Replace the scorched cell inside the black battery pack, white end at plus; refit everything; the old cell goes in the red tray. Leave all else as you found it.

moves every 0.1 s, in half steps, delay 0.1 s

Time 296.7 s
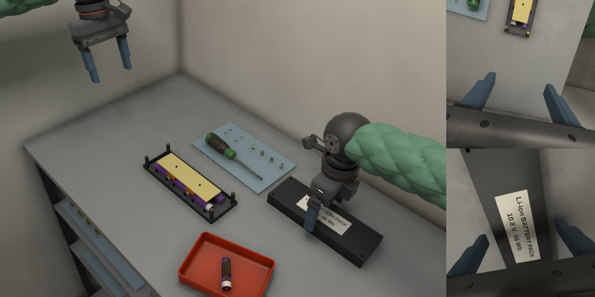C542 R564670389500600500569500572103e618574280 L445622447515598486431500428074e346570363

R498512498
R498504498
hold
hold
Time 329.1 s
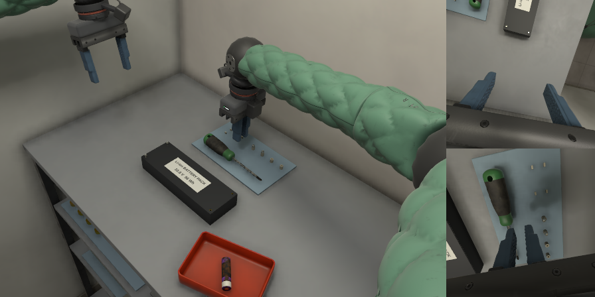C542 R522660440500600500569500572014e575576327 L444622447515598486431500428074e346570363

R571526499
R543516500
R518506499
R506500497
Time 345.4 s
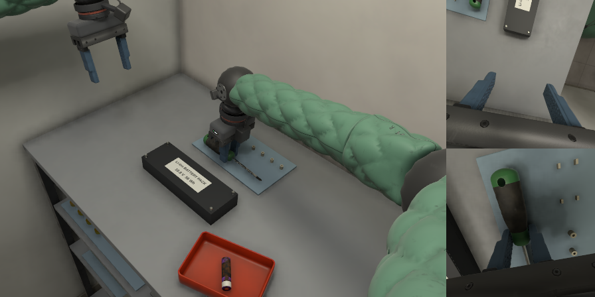C542 R513673437496600505572500570025e574584325 L444622447515598486431500428074e346570363

hold
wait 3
R502496498e478500514
Re478500514
hold
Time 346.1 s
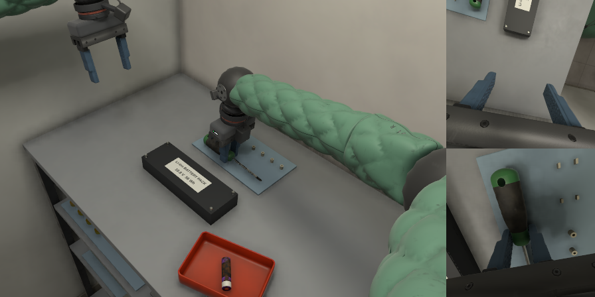C542 R513673437496600505572500570025e574584325 L444622447515598486431500428074e346570363

R500496498
hold
R500494498 L499496496500498500478
R498480498 L501492496502492502500
R496460499502502500500 L501488494503484506500
R484432499512508500500 L502478489506470511500
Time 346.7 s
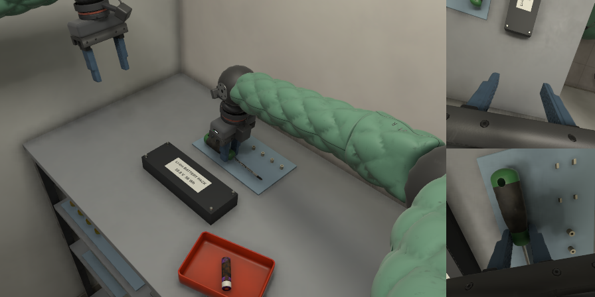C542 R513671437496600505572500570025e575583325 L444622446514598487434500425054e345570363

R469412498525516501500 L506470487507456515500
R449402498539526503500 L507462484509446517500
R436404496549534503500 L509460482510440519500
R426412496556540504500e507494497 L508460480507438515500e524478510
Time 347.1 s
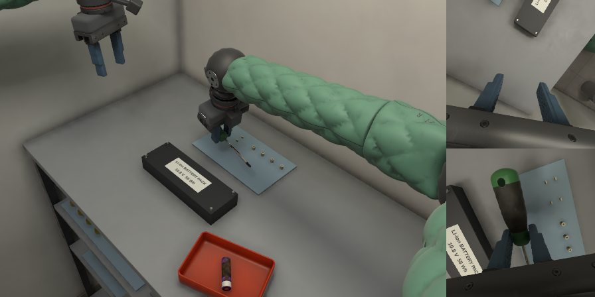C542 R505654437497597526581487557025e581577322 L445616444506600496461499408052e344567364

R426424498558540503500 L508460480504436511500
R424444498558540503500 L509458482503434506500
R424460494560542503500 L512460477500434502500
R426470494560542503500 L512466475500434500500
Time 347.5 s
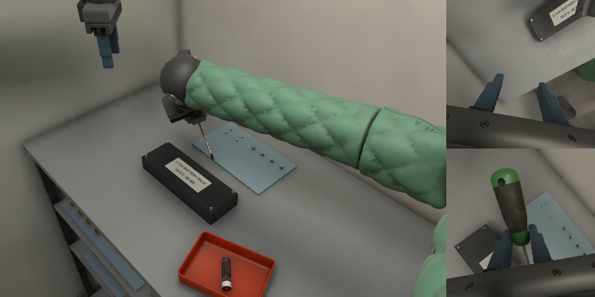C542 R491641436507578562593473524025e583578321 L448608440500600500507500400052e345562365

R427474491562540503500 L515472471500434500500
R427474490562542503500e414572529 L518480466500432500500e519506504
R430474487562542503500e400568533 L521488461500434500500e519508504
R430472485560542503500e391564535 L521494461500438500500e521512502
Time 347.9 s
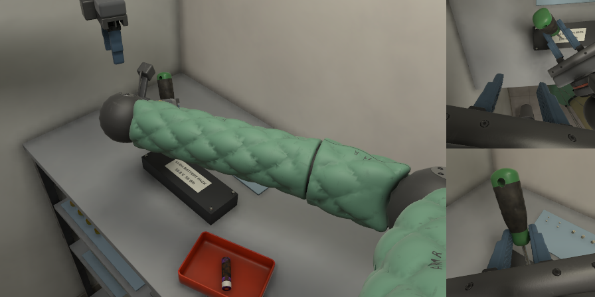C542 R476635435527547584595474483025e571591324 L451603435500600500552500414052e346562365

R432476483559542501500e382562533 L520498466500446500500
R433476482557540501500e376554532 L516498475500458500500
R439478481553536502500e379546529 L509498482500474500500
R456482484541528500500e404532520 L504496489500488498500
